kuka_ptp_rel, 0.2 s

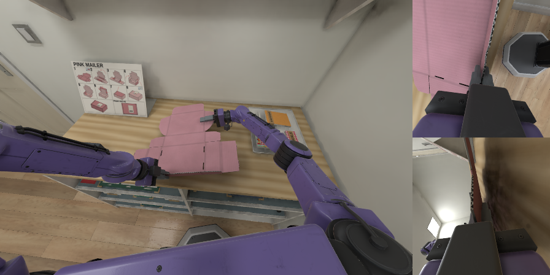R joints 63 22 108 39 -10 -73 9, 672 -65 894, 16 96 -24, 1 -25 -97, 6. L joints 148 22 12 138 38 -3 -139, 379 129 894, 18 -43 -88, -96 10 -25, 7. Torso joints 740. Base. Head -8 52. Camera 125 -8 1449, 61 -9 -79, -14 -99 0

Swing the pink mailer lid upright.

R: PTP_REL {A1 0.03, A2 1.26, A3 0.49, A4 2.98, A5 -0.90, A6 1.60, A7 -3.75}
R: GRIP(0.0)
L: PTP_REL {A1 0.01, A2 -6.31, A3 -0.96, A4 -3.07, A5 2.44, A6 -7.97, A7 5.37}
L: GRIP(0.0)
